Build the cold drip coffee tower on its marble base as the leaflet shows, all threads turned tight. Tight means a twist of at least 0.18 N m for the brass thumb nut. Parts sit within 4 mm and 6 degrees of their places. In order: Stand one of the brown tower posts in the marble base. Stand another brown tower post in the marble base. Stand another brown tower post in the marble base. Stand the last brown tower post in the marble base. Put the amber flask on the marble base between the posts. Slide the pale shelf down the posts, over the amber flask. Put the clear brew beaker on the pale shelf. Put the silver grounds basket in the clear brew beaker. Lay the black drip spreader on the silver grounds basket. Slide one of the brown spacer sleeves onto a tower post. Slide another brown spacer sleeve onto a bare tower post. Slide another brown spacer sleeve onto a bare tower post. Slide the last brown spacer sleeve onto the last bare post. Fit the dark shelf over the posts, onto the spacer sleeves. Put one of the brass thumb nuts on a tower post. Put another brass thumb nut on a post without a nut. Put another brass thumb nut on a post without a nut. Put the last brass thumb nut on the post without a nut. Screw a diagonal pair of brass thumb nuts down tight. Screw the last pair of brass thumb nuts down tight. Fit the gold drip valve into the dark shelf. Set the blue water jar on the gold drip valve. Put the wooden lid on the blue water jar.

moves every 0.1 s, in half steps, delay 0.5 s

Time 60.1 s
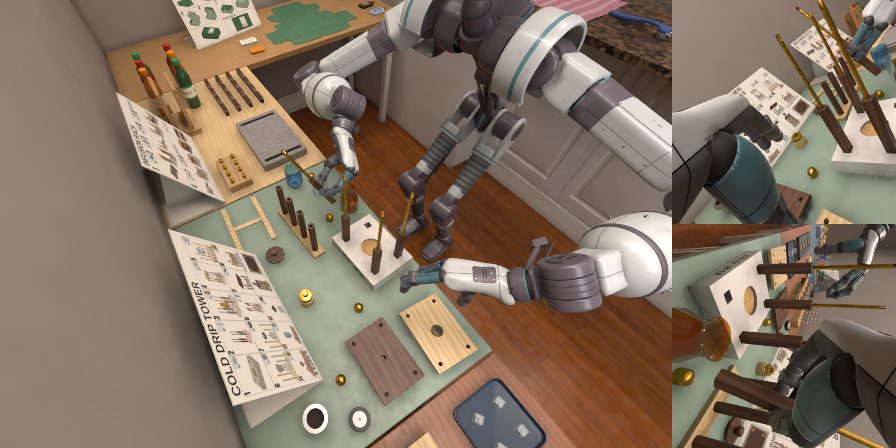C555 R490673410431556454555499417013t522540652i530573654m506574654e472676557 L552670328467594507592534480119t522514652i530370654m506370654e695635361

R563534480488500521500
R532526490
hold
hold
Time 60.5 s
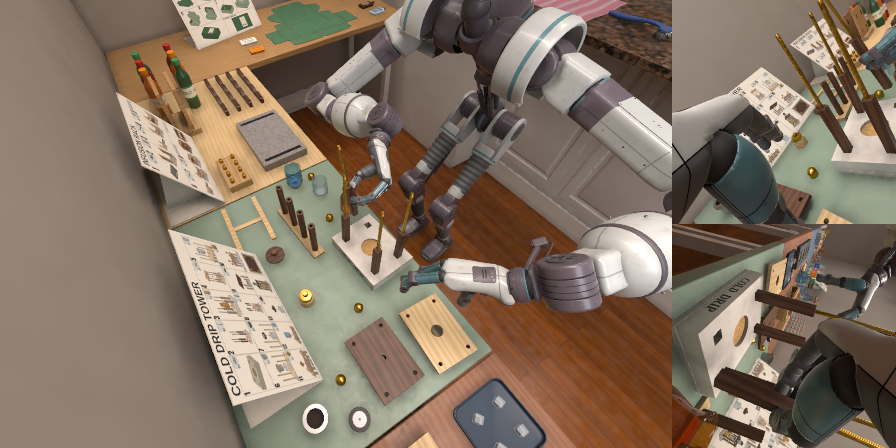C555 R511675403422533447556500417013t522540652i530573654m506574654e482691545 L552670328467594507592534480119t522514652i530370654m506370654e695635361

R498498501500498500500
R499498498
hold
R500504500500498500500
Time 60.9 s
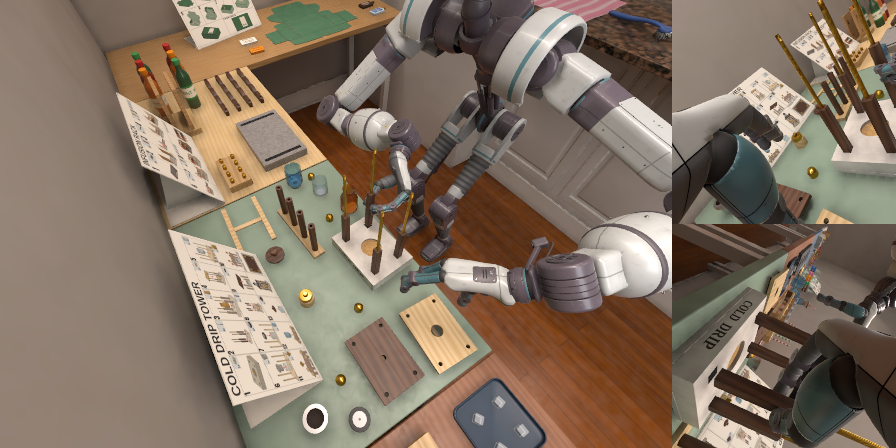C555 R522680399419520445556501417013t522540652i530573654m506574654e493703540 L552670328467594507592534480119t522514652i530370654m506370654e695635361

R497510503497496499500
R497514503
R497514503
R500510500e498498507
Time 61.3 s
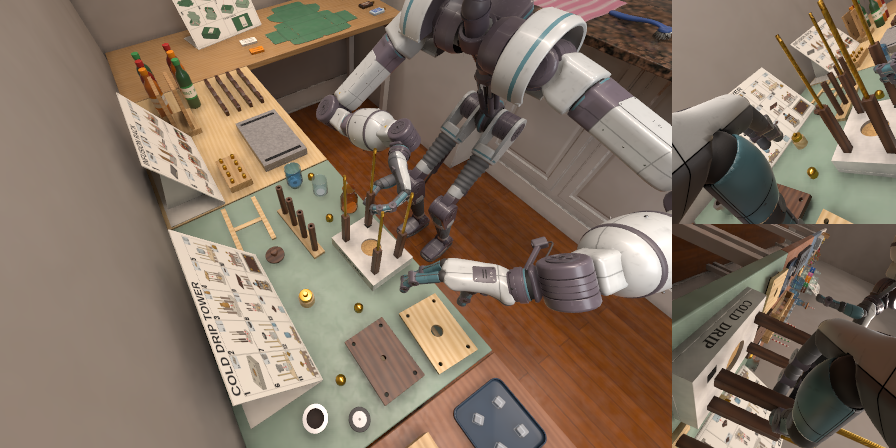C555 R522680399419520444557501418013t522540652i530573654m506574654e493703540 L552670328467594507592534480119t522514652i530370654m506370654e695635361

Re497496503
hold
hold
R500500500
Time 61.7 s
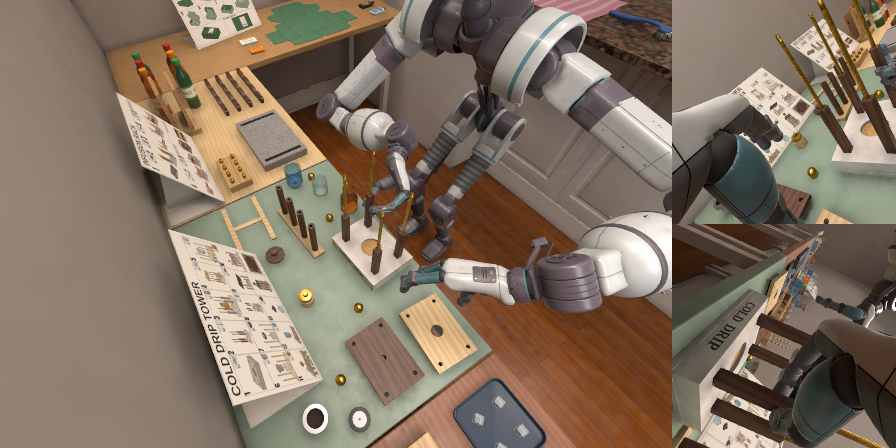C555 R521681399420520443558500419013t522540652i530573654m506574654e493703542 L552670328467594507592534480119t522514652i530370654m506370654e695635361

R500504500
R500520500t501515496
R500534500
R500536500
R501524502
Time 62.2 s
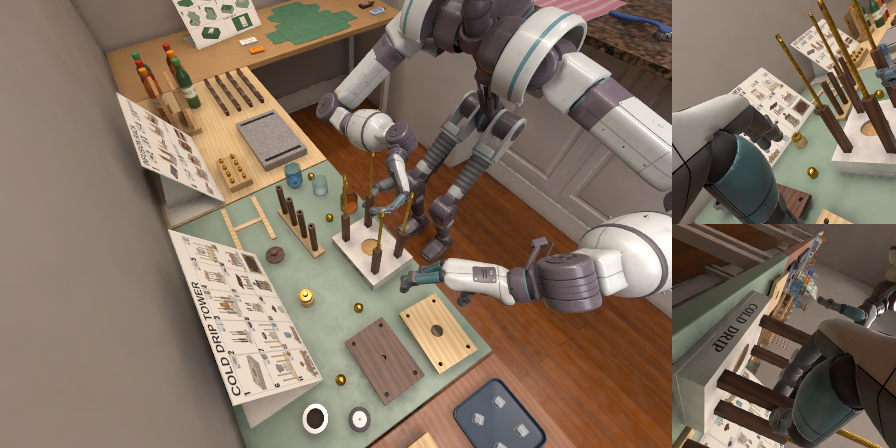C555 R521682399420520443558500419013t522540652i530573654m506574654e492703543 L552670328467594507592534480119t522514652i530370654m506370654e695635361

R501514502
hold
hold
Rt502514496
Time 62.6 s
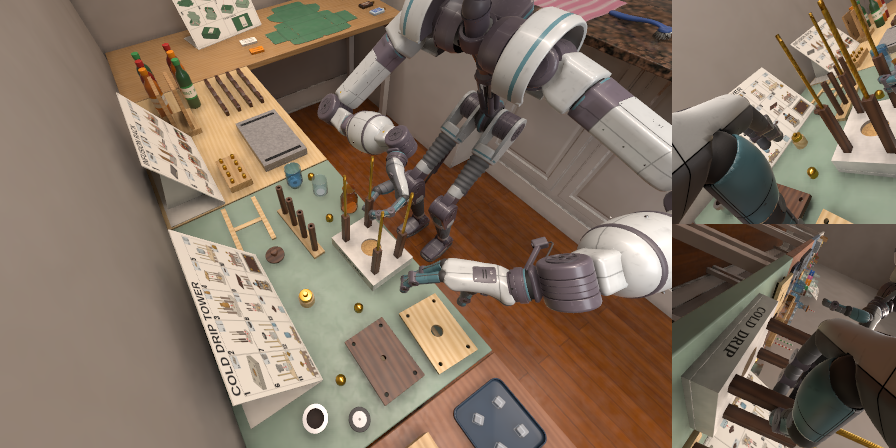C555 R521687399420520443558500419013t522540652i530573654m506574654e494704545 L552670328467594507592534480119t522514652i530370654m506370654e695635361

Rt501507498i500495498m500498499
Rt500499500i500501500m500501500
hold
Rm500501500
Rt500499500i500501500m500501500
Rt500499500m500502500
Rt500494500i500506500m500506500
Rt500492500i500510500m500509500
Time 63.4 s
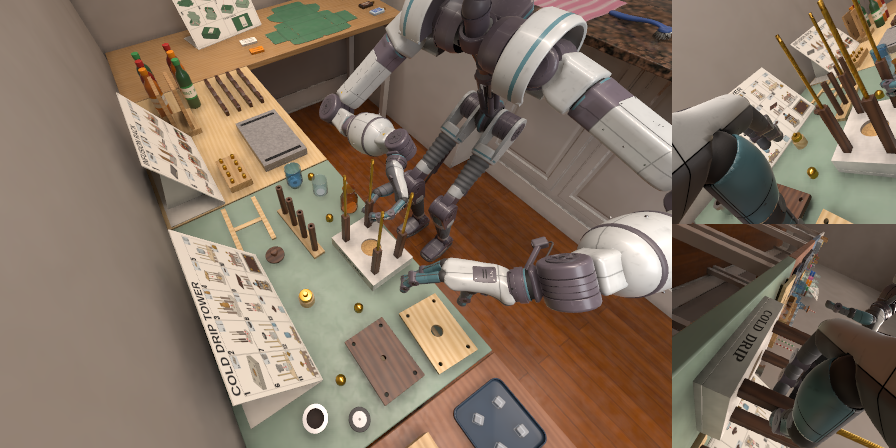C555 R521689399420519443558500419015t521539653i530574654m506575654e495705546 L552670328467594507592534480119t522514652i530370654m506370654e695635361

hold
Rt500497500i500505500
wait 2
R508492506
R521480514
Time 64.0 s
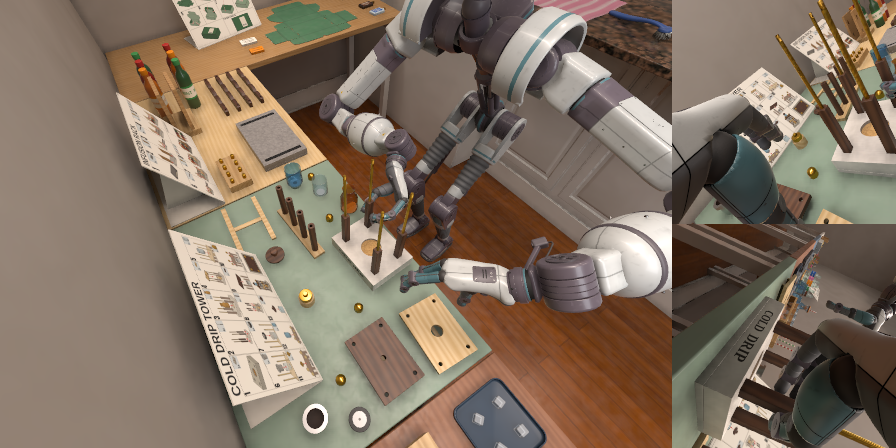C555 R521690399420520443558500419027t521534653i530580654m506581654e495705546 L552670328467594507592534480119t522514652i530370654m506370654e695635361

R532470521
R537466524e501502489
R527474519
hold
R503498501
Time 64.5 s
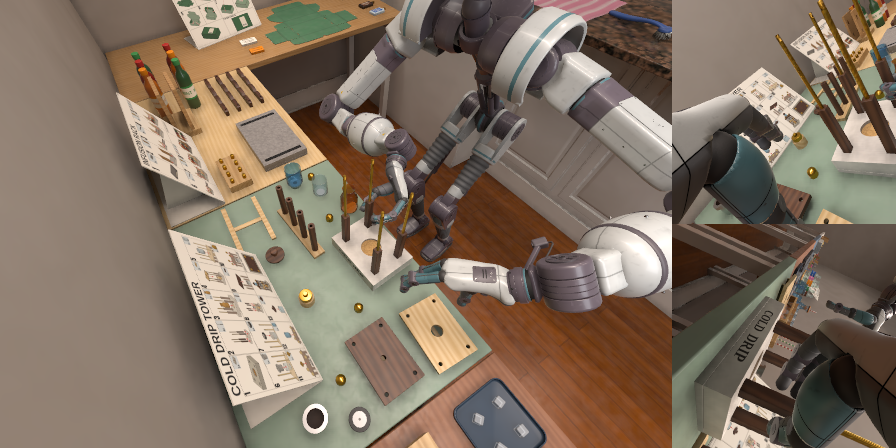C555 R522689400420520443558500419034t521530653i530585654m506585654e495705546 L552670328467594507592534480119t522514652i530370654m506370654e695635361

hold
R500500500
hold
Rt500495502i500508502m500504501
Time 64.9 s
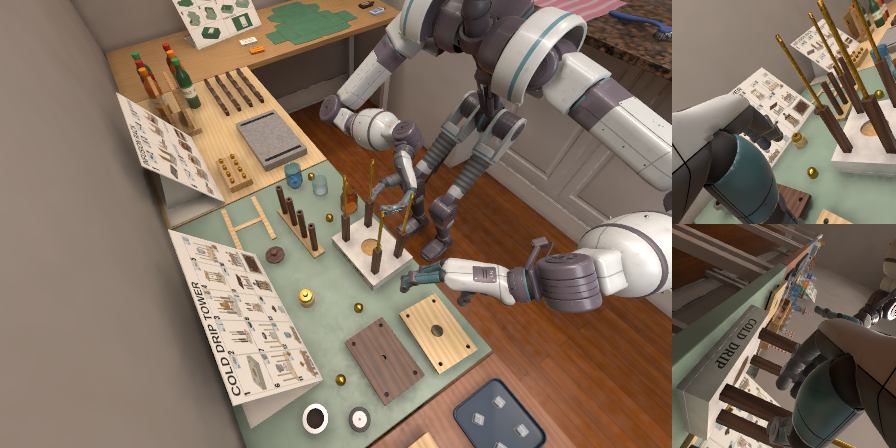C555 R528683404421520443559500419034t521530653i530585654m506585654e496706545 L552670328466594507592534480119t522514652i530370654m506370654e695635361

Rt500481503i501523503m501516503
Rt501468502i502532502m502529503
Rt501466498i503530498m503535500
Rt501474496i503522496m503528498
Rm502517497
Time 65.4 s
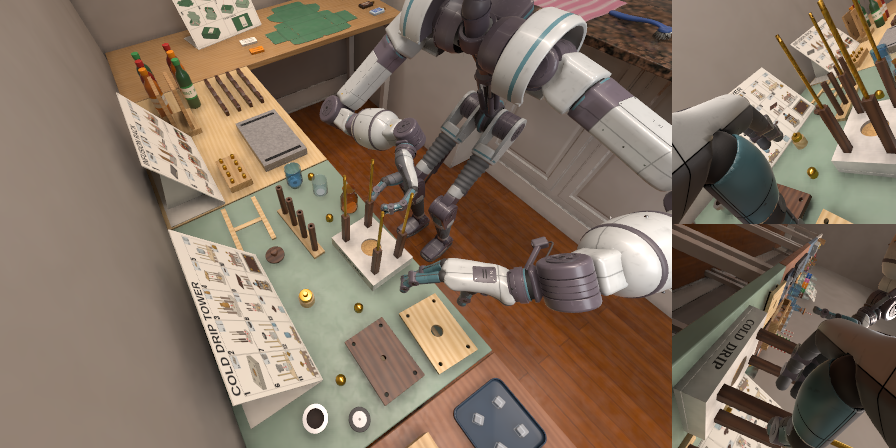C555 R528683404420520443558500419035t521530653i530585655m506585654e496706544 L552670328467594507592534480119t522514652i530370654m506370654e695635361

Rt500493498
Rm500503499
hold
Ri500501500
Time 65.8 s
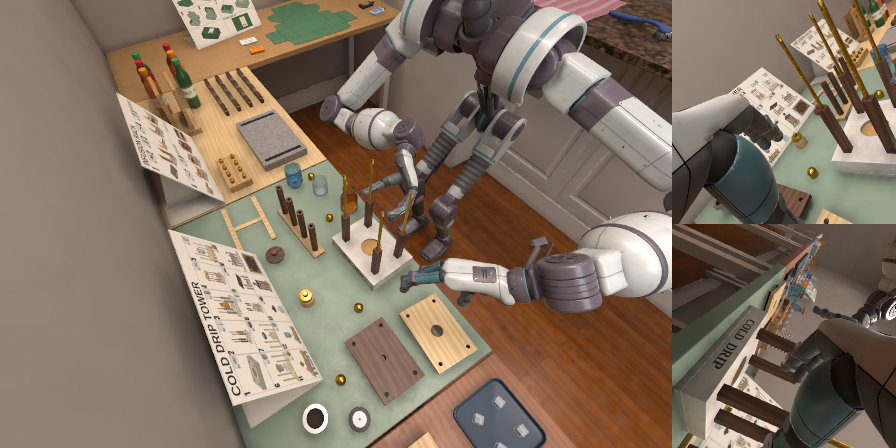C555 R528683404420520443558500419102t522496654i532620657m508618657e496706544 L552670328467594507592534480119t522514652i530370654m506370654e695635361

hold
hold
hold
hold
hold
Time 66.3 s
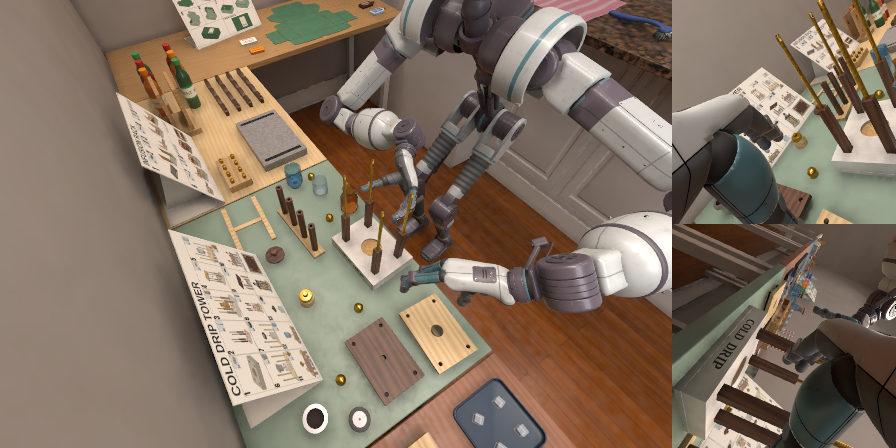C555 R528683404420520443558500419119t522486652i534629654m509630654e496706545 L552670328467594507592534480119t522514652i530370654m506370654e695635361

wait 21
Re477480495
Re456458487
Re442442483
Re443438480
Re445436478
Re449434476
Re450434476
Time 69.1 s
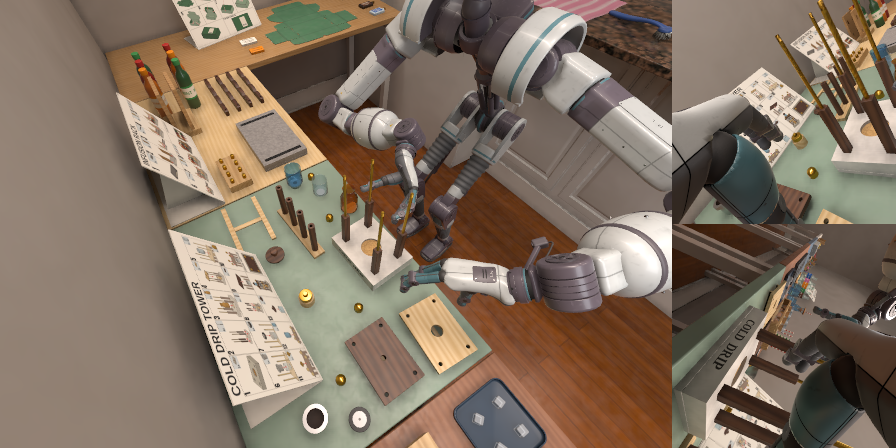C555 R528683404420519443558500419119t522486652i534628654m509630654e495705544 L552670328467594507592534480119t522514652i530370654m506370654e695635361

Re454430473
Re457430471
Re459428471
Re463428470
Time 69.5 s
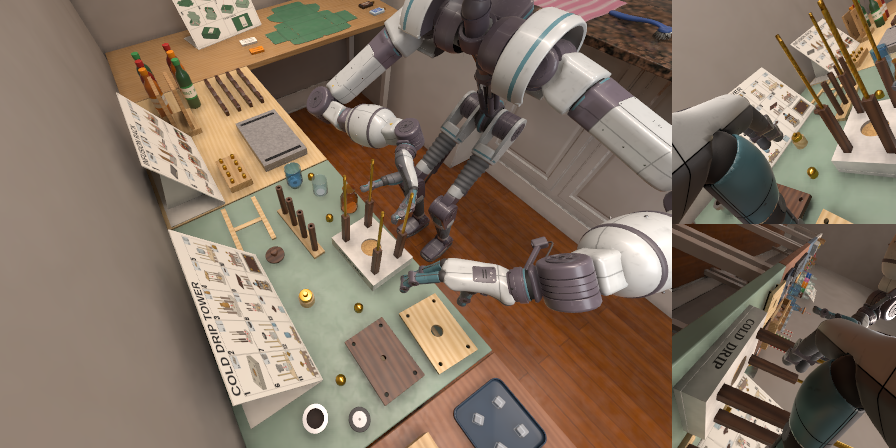C555 R528683404420519443558500419119t522486652i534628654m509630654e484693540 L552670328467594507592534480119t522514652i530370654m506370654e695635361

Re466426467
Re470426465
Re472424465
Re475422462
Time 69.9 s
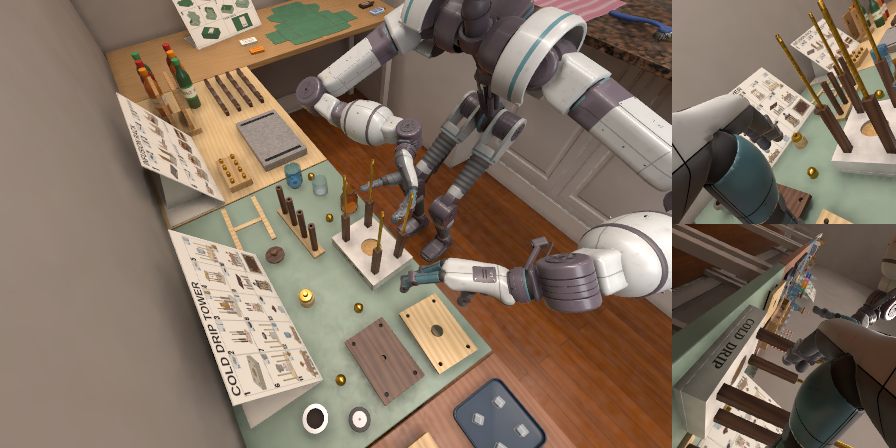C555 R528683404420519443558500419119t522486652i534628654m509630654e475680535 L552670328467594507592534480119t522514652i530370654m506370654e695635361

R498500501e480422462
Re484422461
Re485420461
Re491420457
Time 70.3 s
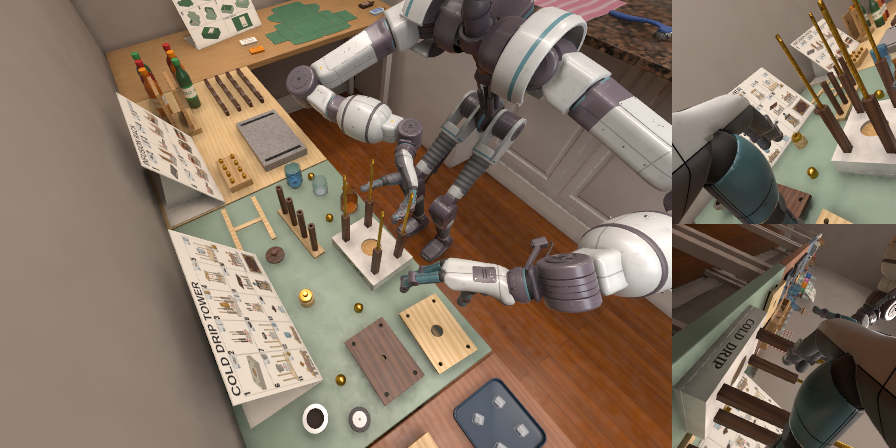C555 R529683404420519442559500419119t522486652i534628654m509630654e468665528 L552670328467594507592534480119t522514652i530370654m506370654e695635361

Re494420456
Re500420454
Re504418453
Re508416451
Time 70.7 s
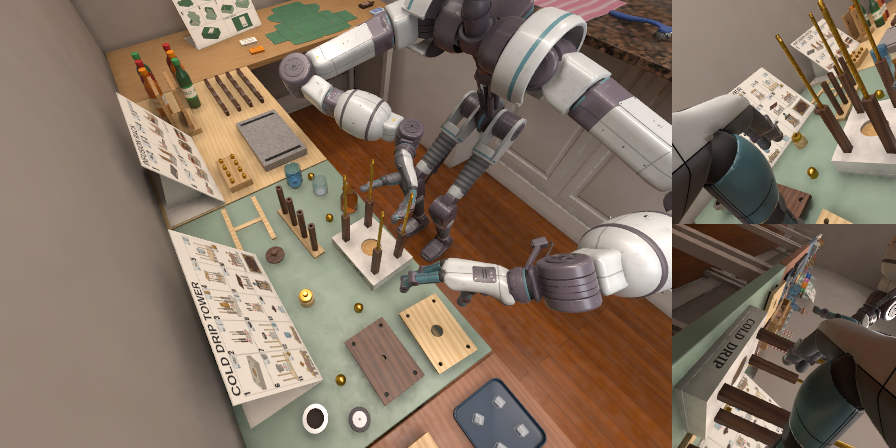C555 R528683404421519442559500419119t522486652i534628654m509630654e464650521 L552670328467594507592534480119t522514652i530370654m506370654e695635361

R499500498e513418450
Re516418451
Re518420452
Re523424453
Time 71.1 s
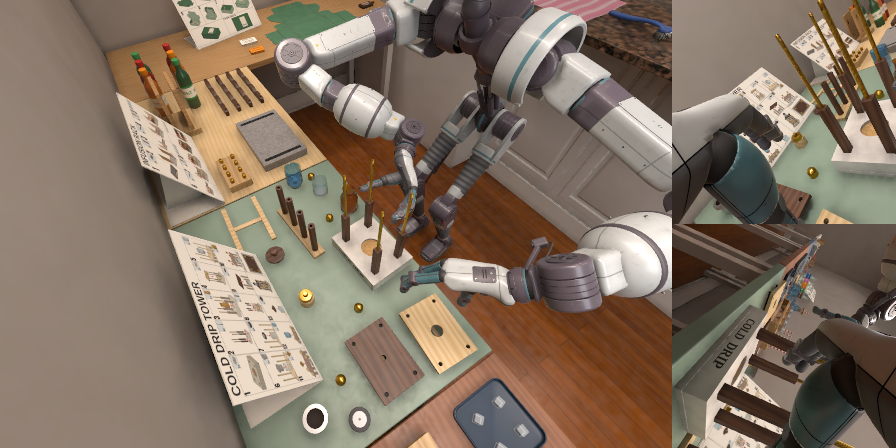C555 R528683404421519442559499419119t522486652i534628654m509630654e463634513 L552670328467594507592534480119t522514652i530370654m506370654e695635361

hold
R500498500e508482487
Re501494497
hold
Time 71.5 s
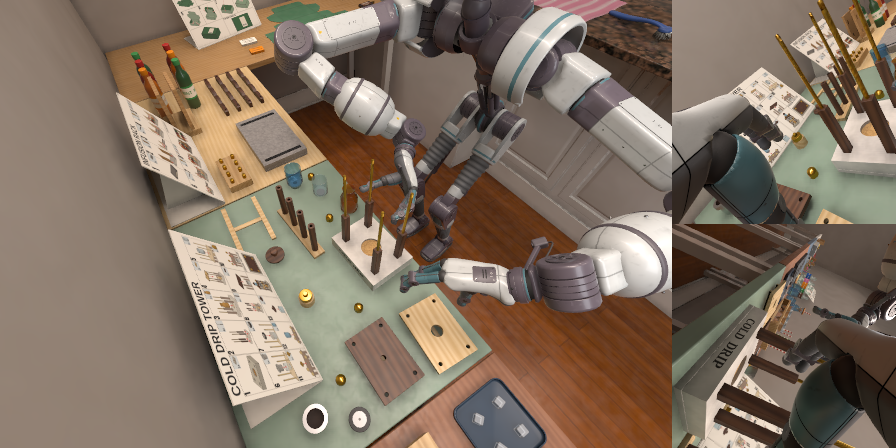C555 R528683404421519442559500419119t522486652i534628654m509630654e465618503 L552670328467594507592534480119t522514652i530370654m506370654e695635361

R500500500
hold
hold
Re503492495
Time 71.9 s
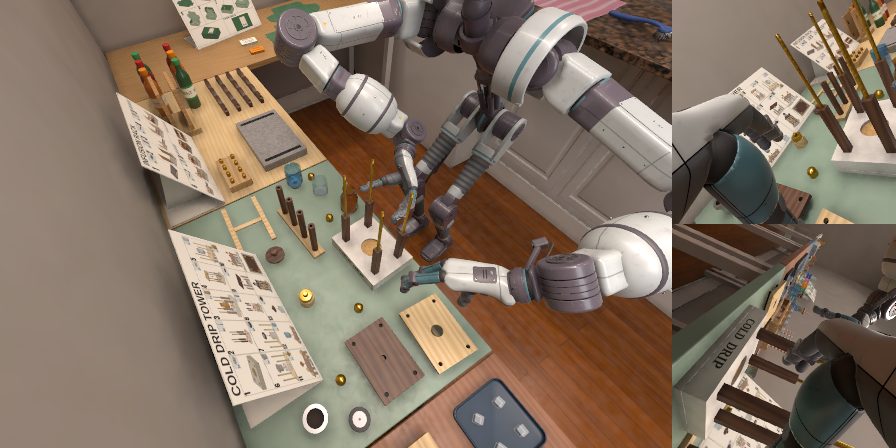C555 R528683404421519442559500419119t522486652i534628654m509630654e468608497 L552670328467594507592534480119t522514652i530370654m506370654e695635361

Re516464476
Re530434457
Re542422447 Le500498500
Re548424445
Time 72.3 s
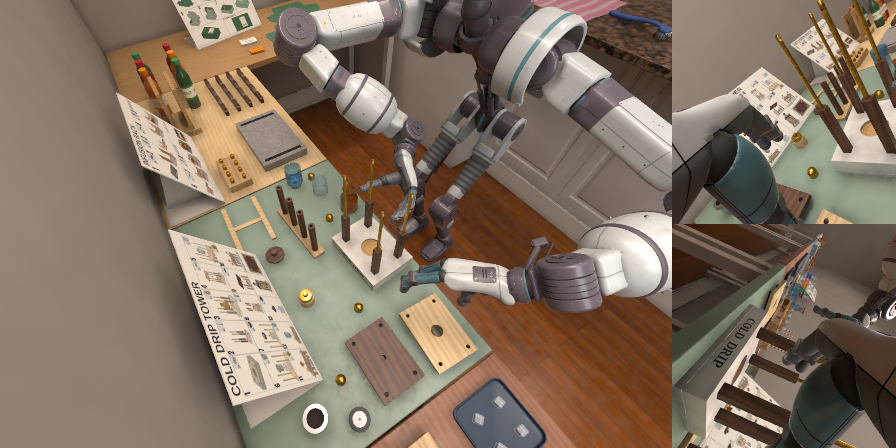C555 R528683404421519443559500419119t522486652i534628654m509630654e469608497 L552670328467594507592534480119t522514652i530370654m506370654e695635361

Re552430446
Re557428447
Re561432447
Re565434448
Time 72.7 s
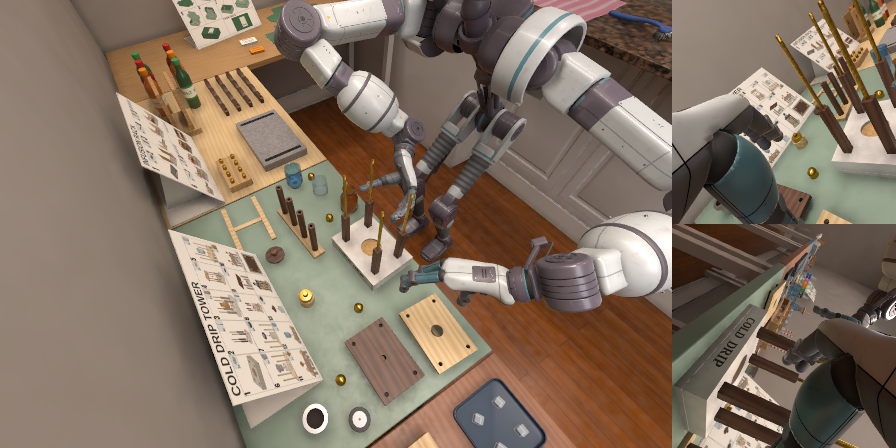C555 R528683404421519442559500419119t522486652i534628654m509630654e471601493 L552670328467594507592534480119t522514652i530370654m506370654e695635361

Re553450460
R500498500
hold
hold
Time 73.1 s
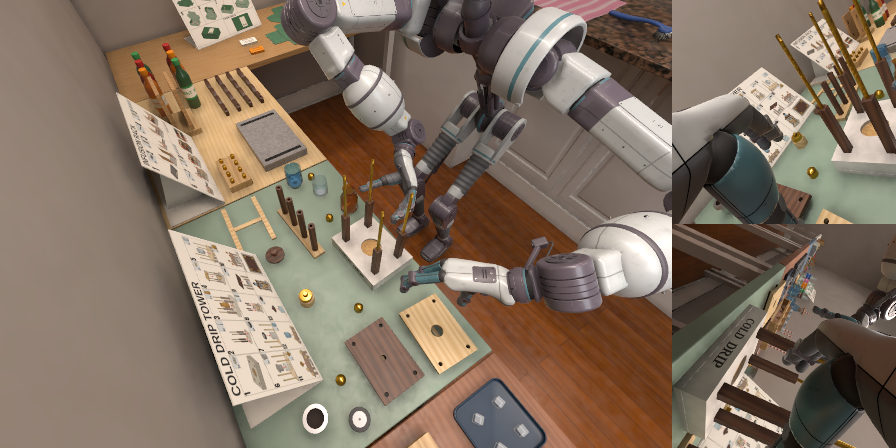C555 R528683404421519442559500419119t522486652i534628654m509630654e482587482 L552670328467594507592534480119t522514652i530370654m506370654e695635361

hold
hold
hold
hold
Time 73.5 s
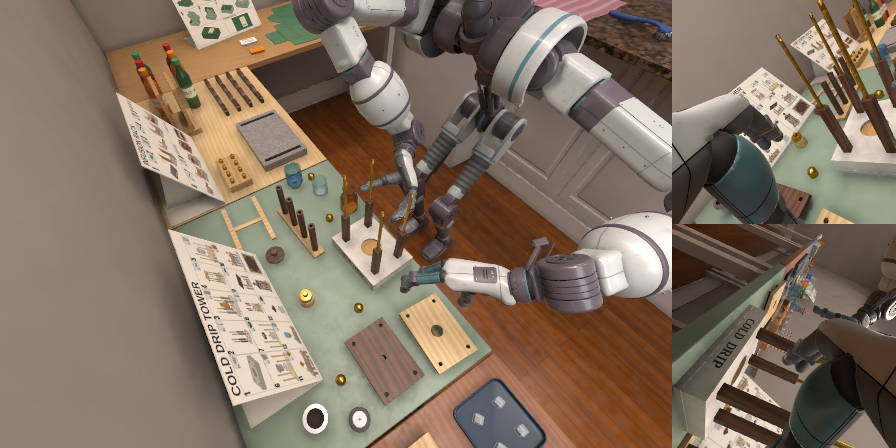C555 R529683404421519442559500419119t522486652i534628654m509630654e491577475 L552670328466594507592534480119t522514652i530370654m506370654e695635361

hold
hold
hold
hold
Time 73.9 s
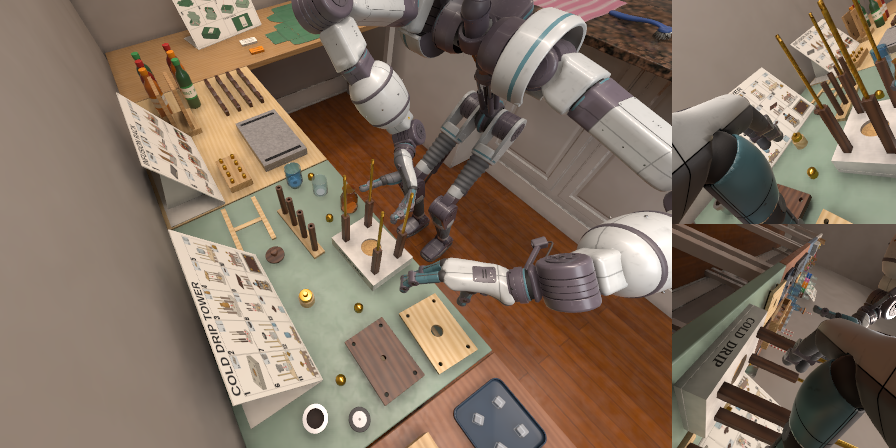C555 R528683404421519442559500419119t522486652i534628654m509630654e491577475 L552670328467594507592534480119t522514652i530370654m506370654e695635361

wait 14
R500504519496510489500t500506501i500499500m500498500e472536517
R501506537493522477500t500510501i500496500m500495500e441572538
R499510549493528471500t500512501i500493500m500492500e423602556
R497508549493528473500t500512501i500493499m500490500e425606561
R497508549493528473500t500511500m500489500e431620568
R498506547491528471500t500511500i500494499m500489500e437630574
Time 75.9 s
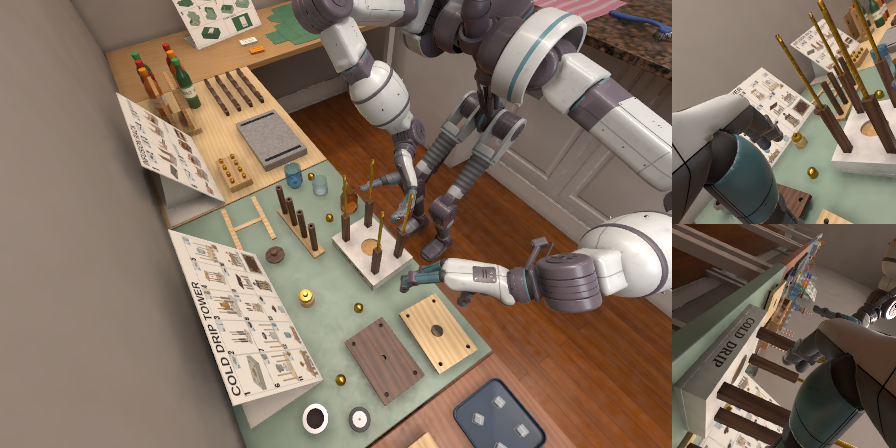C555 R528683404421519442559500419119t522486652i534628654m509630654e491577475 L552670328467594507592534480119t522514652i530370654m506370654e695635361

R496506541491528471500t500511500i500493500m500489500e451626570
R491500537492526473500t500511500i500490500m500489500e466590559
R488496529492526473500t500505500i500490500m500489500e480560542
R486490521492528473500t500503500i500489500m500495500e486542534
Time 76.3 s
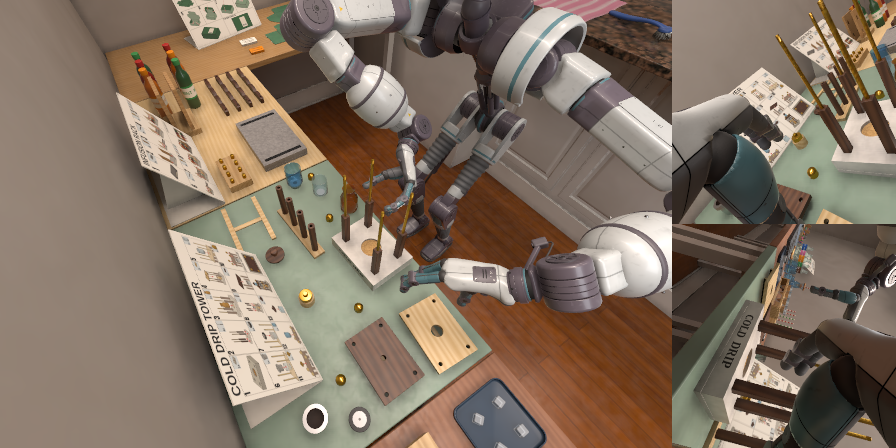C555 R528685413416532455543488411101t522499653i533618656m509622654e478594484 L552670328466594507592534480119t522514652i530370654m506370654e695635361

R484486516492528473500t500502500i500496500m500495500e489536531
R478482511492528475500t499503500i500496500m500496500e490526528
R475478502492526473500t500501500i500499500m500498500e491504524
R474474496493526473500t500507500i500495500m500496500e491498524
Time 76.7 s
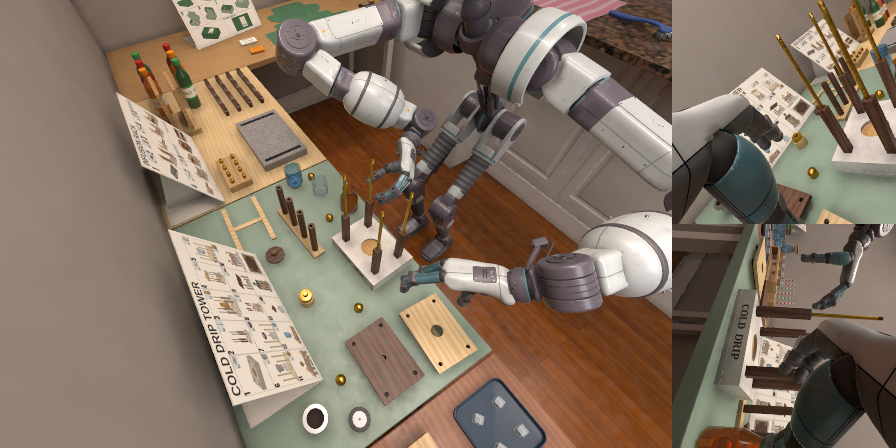C555 R527686422417547469522476405076t522512653i533609655m509608654e468616498 L552670328466594507592534480119t522514652i530370654m506370654e695635361

R472470490493526473500t500501500i500498500m500499500e493504525
R472472490494526475500t500505500i500497500m500497500e490514528
R471474488492526475500t500498500i500501500m500501500e493514523
R472476490492526475500
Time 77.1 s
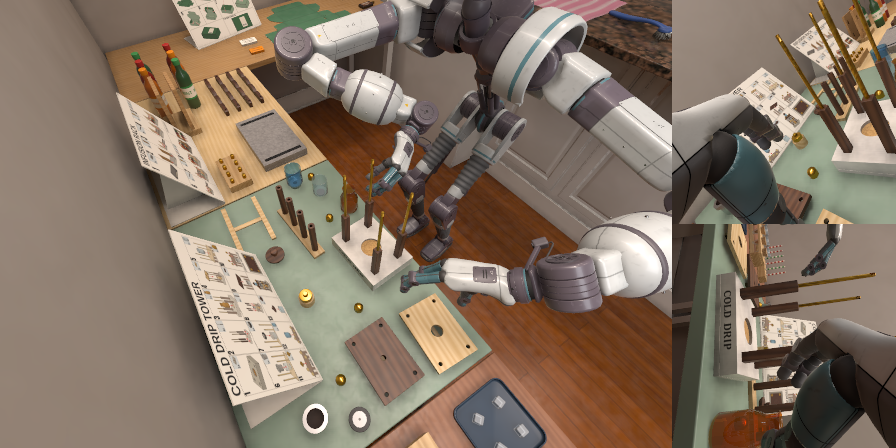C555 R524684426423561482498469405064t522516653i533601655m509600654e465623505 L552670328466594507592534480119t522514652i530370654m506370654e695635361

R472478492492526473500m500501500
R475482493492526473500
R475486495492528473500
R477490495493528473500
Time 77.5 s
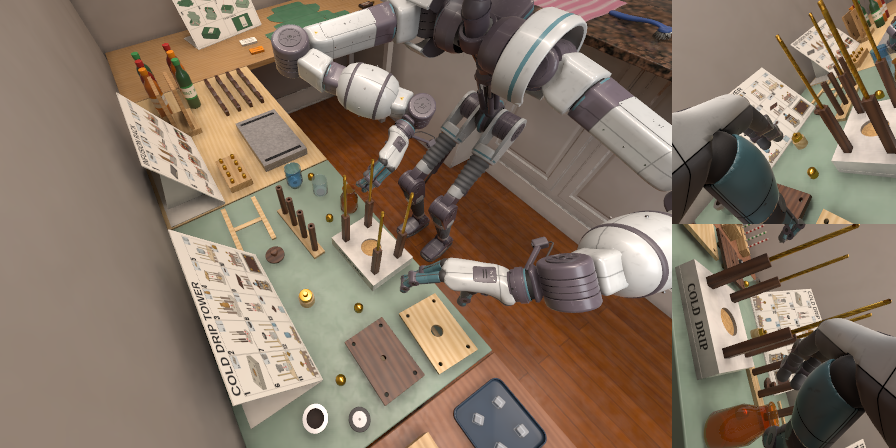C555 R519679425434575492475468409057t522520653i533597655m509598654e463624510 L552670328466594507592534480119t522514652i530370654m506370654e695635361

R482492497495522477500e500518513
R485496498495518483500e497492509
R487496500495514485500e496468508
R489496499495516485500e494456506
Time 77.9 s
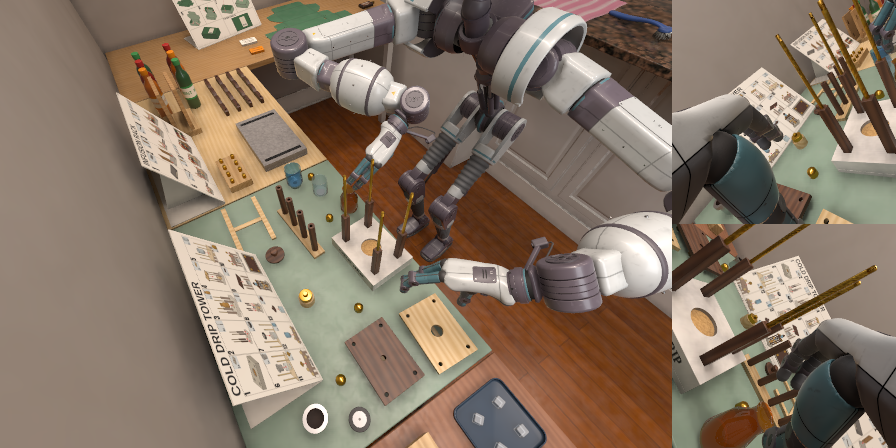C555 R514675424448586499453470417059t521518653i533598655m509598654e461629515 L552670328466594507592534480119t522514652i530370654m506370654e695635361

R485498500494520481500e493450511
R484498501492524475500e493446517
R482498502493526471500e493456523
R482498502493528471500e495486523
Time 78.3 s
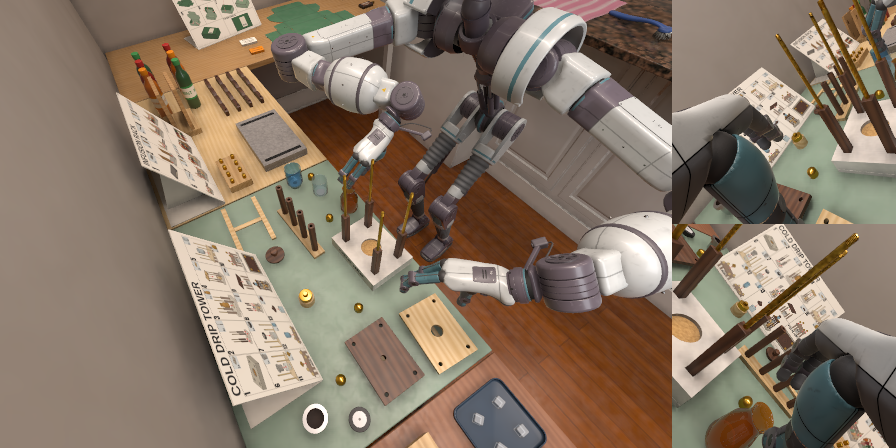C555 R511674423464593503436477427060t521518653i533598655m509598654e461632518 L552670328467594507592534480119t522514652i530370654m506370654e695635361

R480500504493528471500e494514529
R482502504493526473500
R488500502495516483500
hold
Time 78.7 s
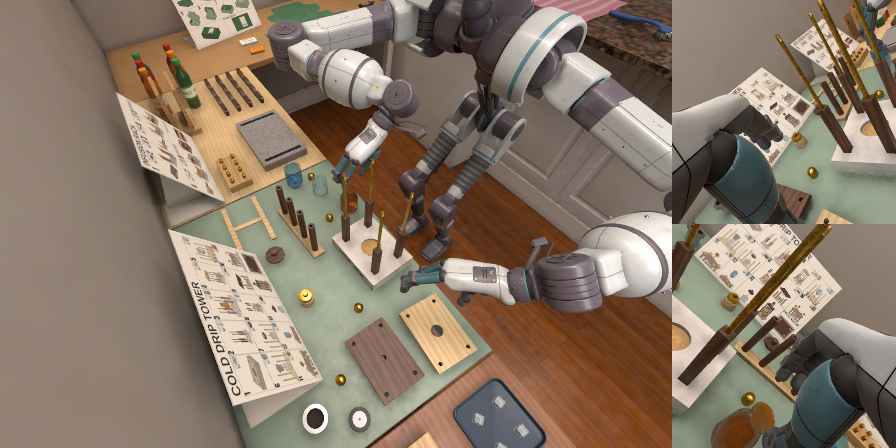C555 R508674423477597503424483437060t521518653i533598655m509598654e460622520 L552670328466594507592534480119t522514652i530370654m506370654e695635361

R500498500500500500500
hold
hold
R502524499
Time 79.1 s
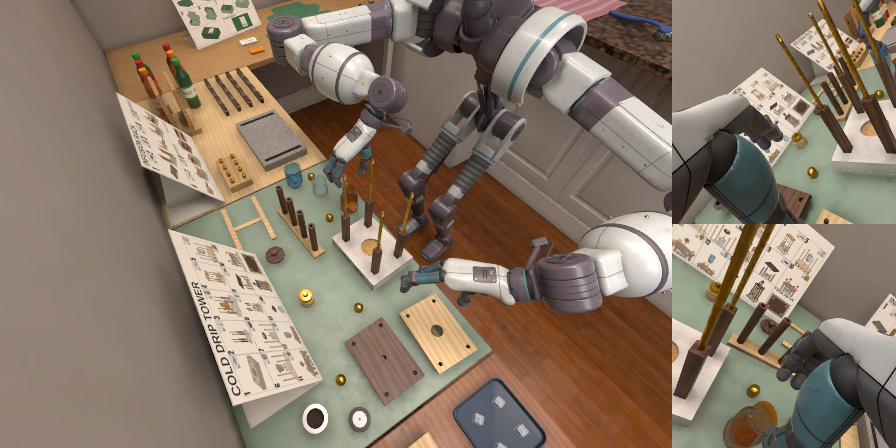C555 R506674424497600501411498454060t521518653i533598655m509598654e458623526 L552670328466594507592534480119t522514652i530370654m506370654e695635361

R504548499
R504560499e502530499
R502554499e501522502
R500548500
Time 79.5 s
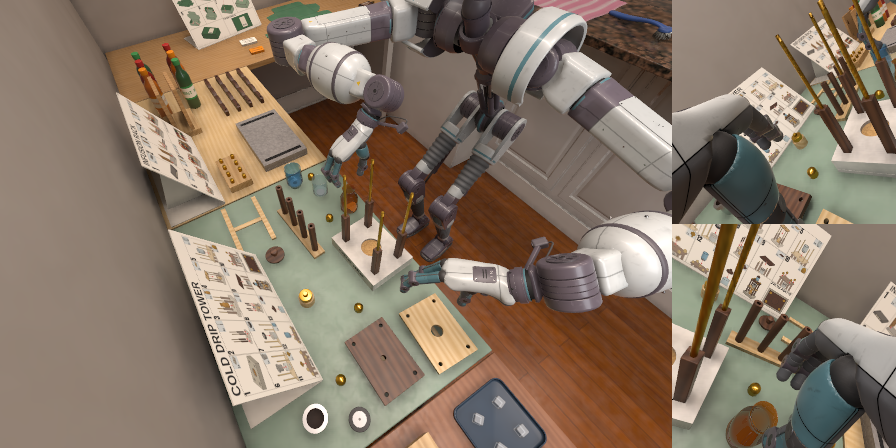C555 R505674424500600500410500456060t521518653i533598655m509598654e458624527 L552670328466594507592534480119t522514652i530370654m506370654e695635361

R500542500
R500526500
hold
hold
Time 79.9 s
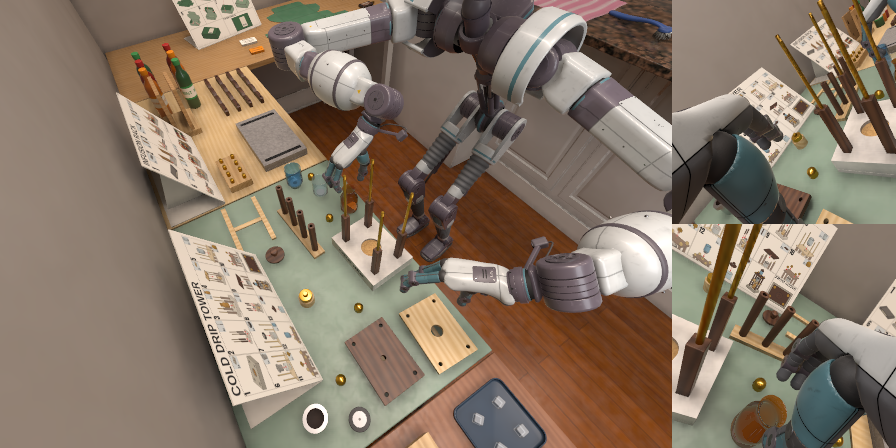C555 R506681424500600500410500456060t521518653i533598655m509598654e459628527 L552670328467594507592534480119t522514652i530370654m506370654e695635361

Rt500502500i500498500m500498500
Rt500505500i500495500m500495500
Rt500505500i500495500
Rt500505500i500494500m500495500
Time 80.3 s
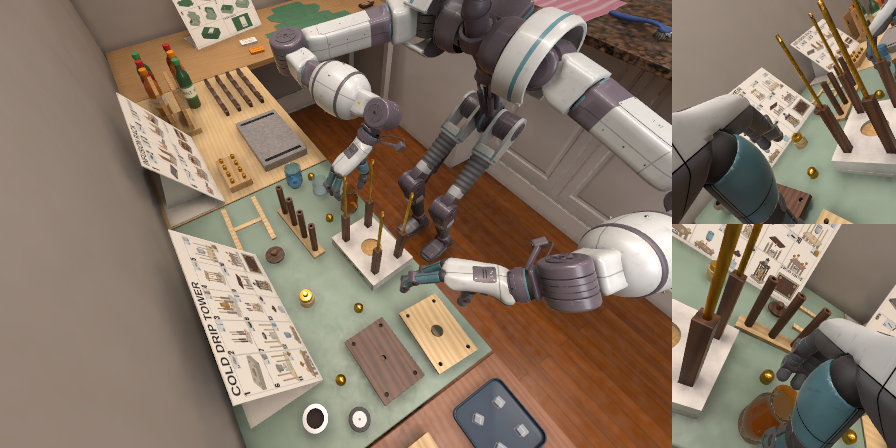C555 R506689423500600500410500456060t521518653i533598655m509598654e459632527 L552670328467594507592534480119t522514652i530370654m506370654e695635361

Rt500504500i500494500m500495500
Rt500504500i500494500m500495500
Rt500504500i500494500m500495500
Rt500504500i500494500m500495500
Rt500504500i500494500m500495500
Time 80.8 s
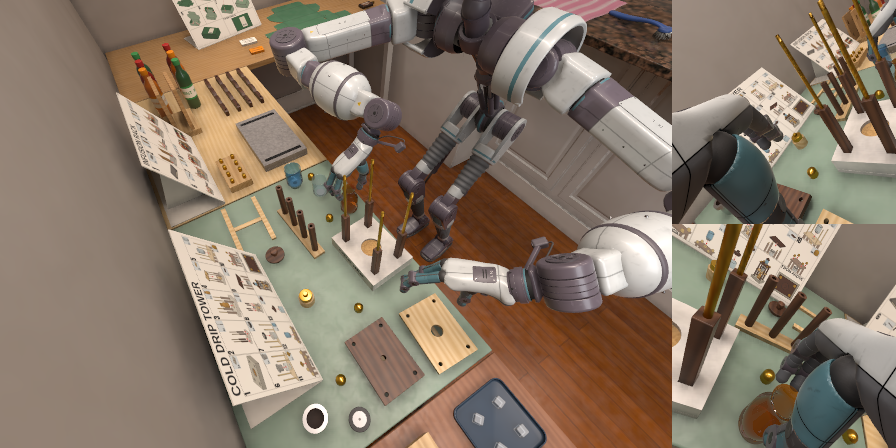C555 R506690423500600500410500456052t522522653i533594655m509594654e459632527 L552670328467594507592534480119t522514652i530370654m506370654e695635361

Rt500504500i500494500m500495500
Rt499505500i500494500m500495500
Rt499500500i500499500m500495500
Rt500504499i500496499m500499500
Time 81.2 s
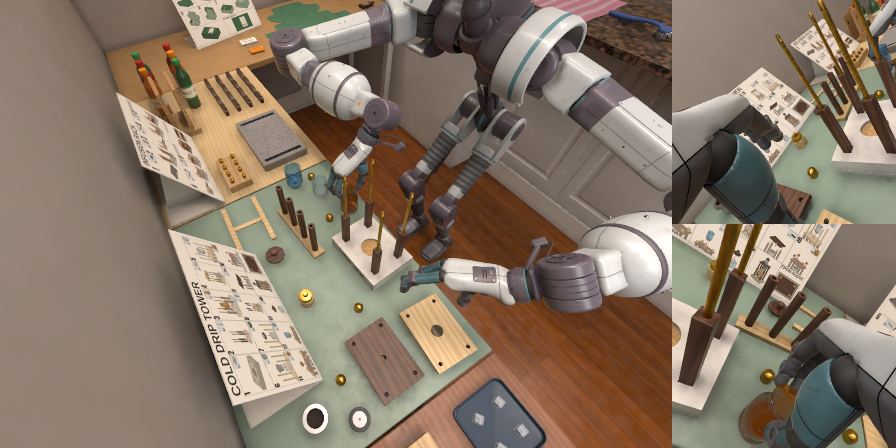C555 R506689423500600500410500456041t522526653i533587655m509588654e459632527 L552670328467594507592534480119t522514652i530370654m506370654e695635361

Rt501512497i499493498m500497498
Rt502517496i499492497m500495497
hold
Ri499491498m500494498
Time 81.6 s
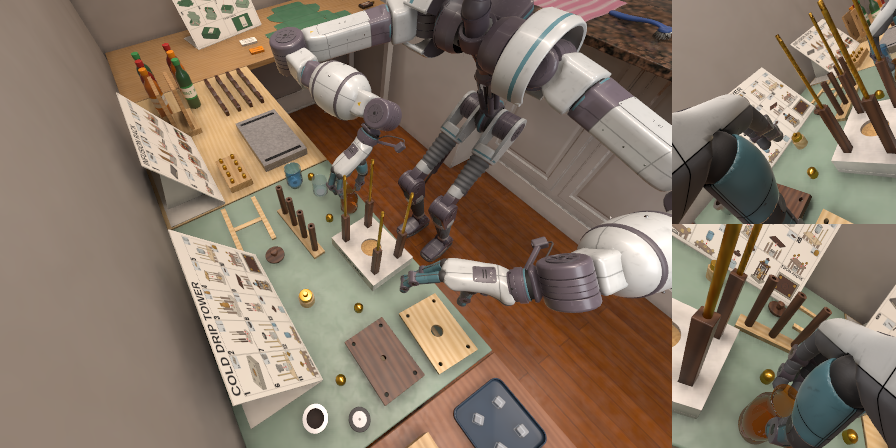C555 R506689423500600500410500456032t522529654i534581655m509583654e459632527 L552670328467594507592534480119t522514652i530370654m506370654e695635361

R500500500
hold
hold
R514474498
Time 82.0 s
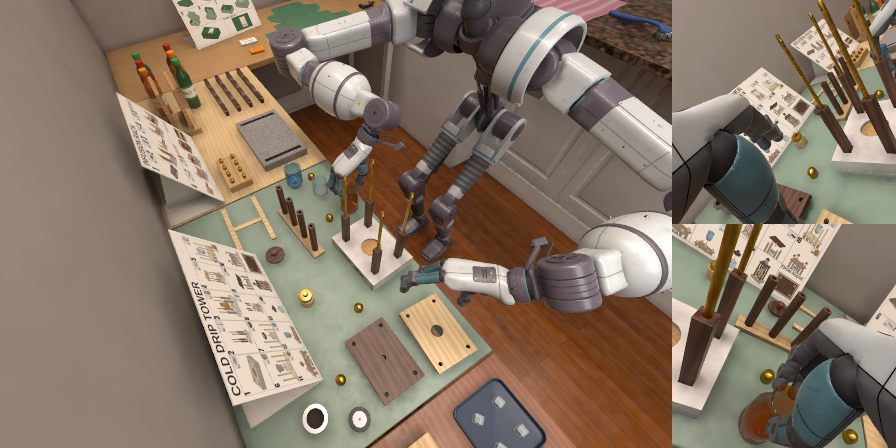C555 R506690423500600500410500456030t522531653i534580655m509582654e459632527 L552670328467594507592534480119t522514652i530370654m506370654e695635361

R532450494500498500500
R565448488500494500500t501516497m499493498e508450445
R591468484500492500500t502518496i498490497e515434422
R609478474500490500500t502520495i498489496m499492497e525410400
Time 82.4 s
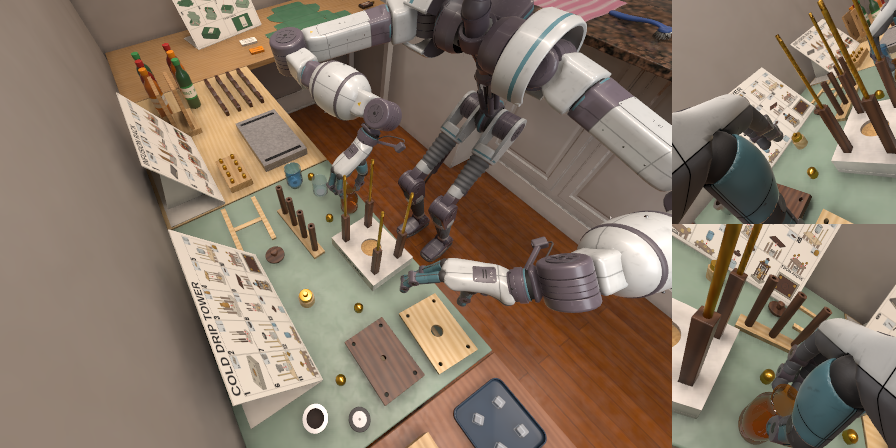C555 R506690423500600500410500456029t522531653i534580655m509582654e459632527 L552670328467594507592534480119t522514652i530370654m506370654e695635361

R607480468502490499500t502520495i498488496m500491497e534398395
R593478456502490499500e540418399
R577478446502490499500e539458412
R560478431499490498500e539488423
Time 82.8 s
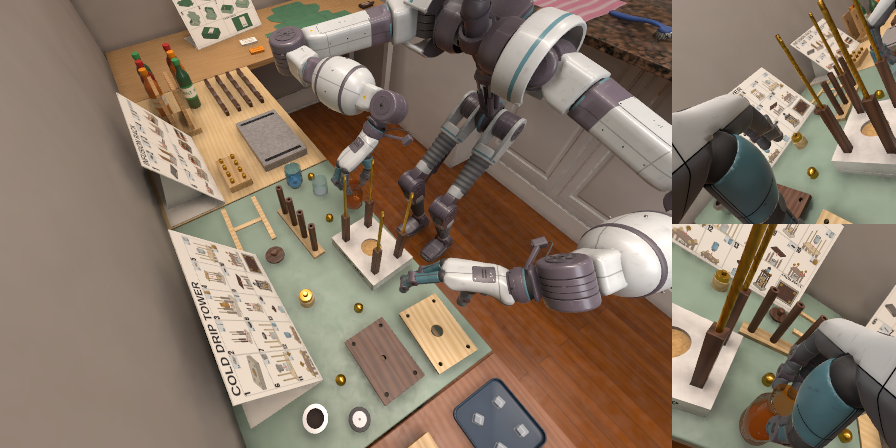C555 R512683423500600500411500455029t522531653i534580655m509582654e460628522 L552670328467594507592534480119t522514652i530370654m506370654e695635361

R543476417499490498500e537490432
R522482411499492498500e534490443
R501484410500492500500
R466490418
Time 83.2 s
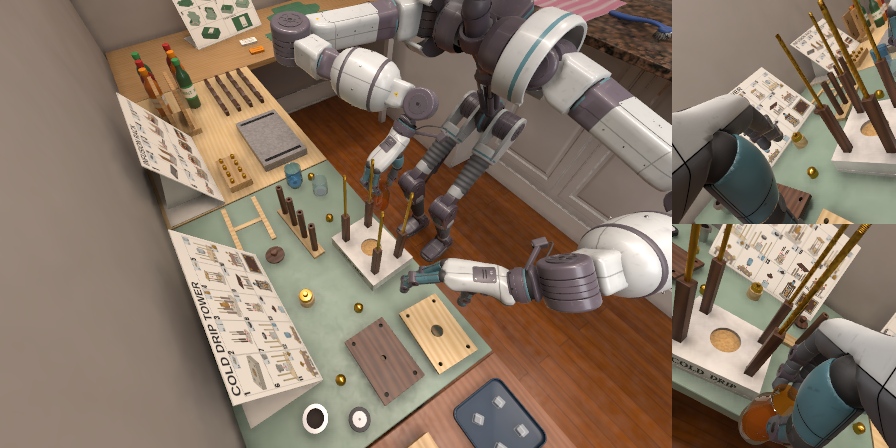C555 R533679417499600500414499448029t522531653i534580655m509581654e466610502 L552670328467594507592534480119t522514652i530370654m506370654e695635361

R435496428e495504506
R412500435
R409504438e488524516
R425516448e491532511
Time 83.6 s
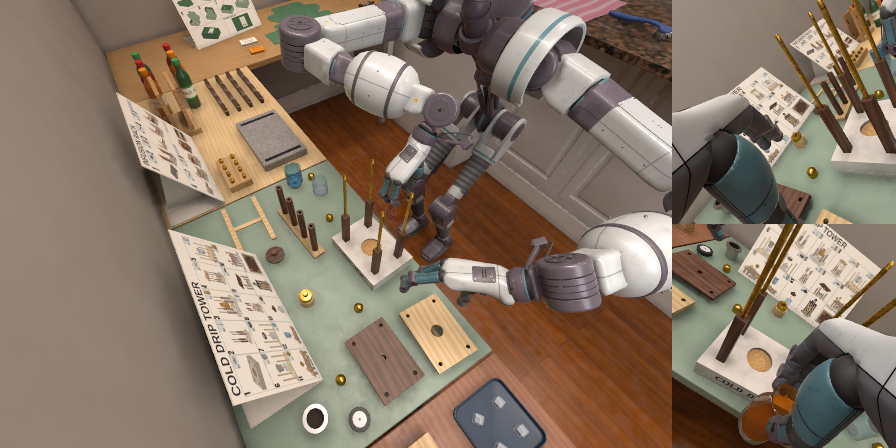C555 R542675401500600501418500443029t522531653i534580655m509581654e474608487 L552670328467594507592534480119t522514652i530370654m506370654e695635361

R444528463e491528511
R469524481
hold
hold
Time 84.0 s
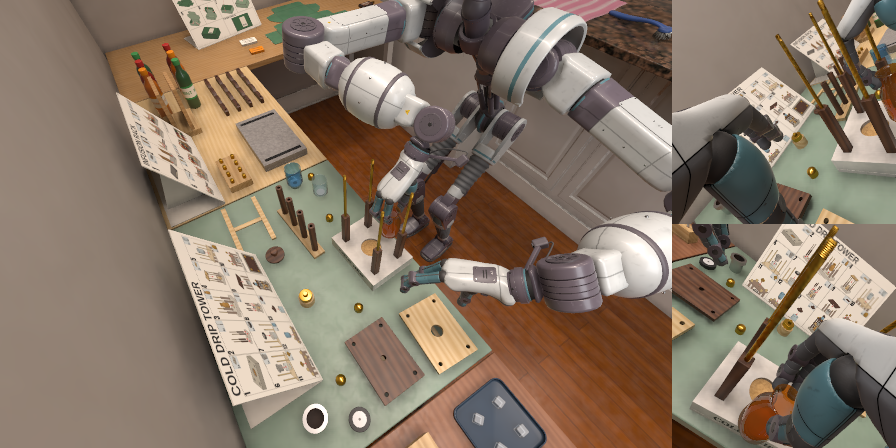C555 R533673386500600502419501441029t522531653i534580655m509581654e475608485 L552670328467594507592534480119t522514652i530370654m506370654e695635361

hold
R498500501498500501500
hold
hold
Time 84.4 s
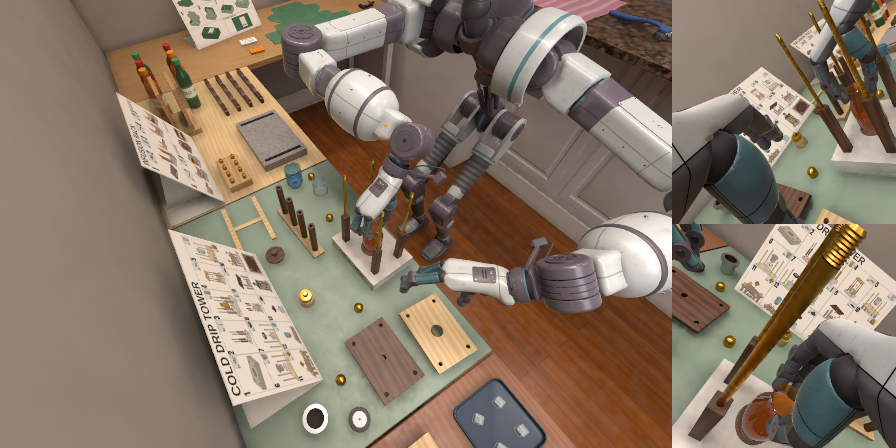C555 R521678378500600501419501441029t522531653i534580655m509581654e474613486 L552670328467594507592534480119t522514652i530370654m506370654e695635361

R501506502
R503514503
R503516503
R500514500
